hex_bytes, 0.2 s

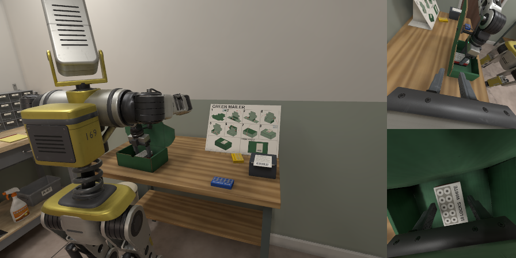R -303 468 1060, 8 99 15, 90 0 -43, 74. L -456 310 1207, 73 59 -35, -43 -1 -90, 34. Base. Camera 519, -1 30 95, 100 5 0

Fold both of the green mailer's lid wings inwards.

80C8037CD800800800538800800800800800800B0A800800800
